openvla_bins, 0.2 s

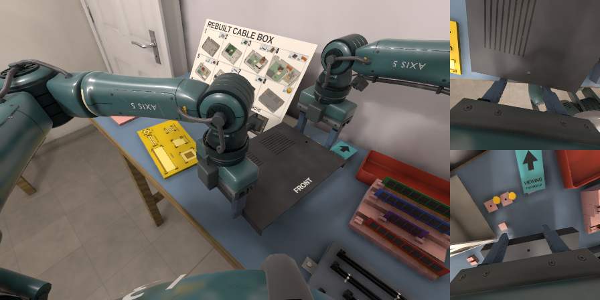R 226 -29 531, 2 72 70, 60 55 -58, 70. L -3 93 408, -3 73 68, 60 56 -58, 70. Base. Camera 437, 0 -72 -69

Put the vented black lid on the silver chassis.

161 118 109 128 149 150 163 143 98 128 128 150 149 161 128 128 128
